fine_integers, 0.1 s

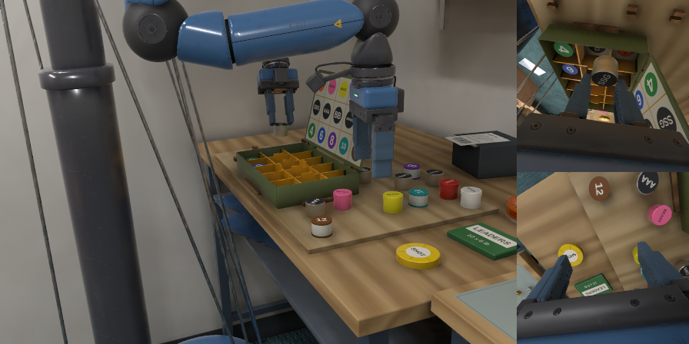R 315 -280 137, 0 0 -100, 22 97 0, 94. L 321 156 125, -11 -45 -88, 99 -12 -7, 34. Base. Camera -80 -958 376, 27 91 -31, 95 -31 -6
31527,-28000,13655,-3532,-31181,39,9400,32054,15628,12468,20849,18859,-5787,3409,0,0,0

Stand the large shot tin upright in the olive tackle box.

31488,-28006,13694,-3532,-31186,37,9400,29814,13726,11944,19812,19770,-5674,104,0,10,1
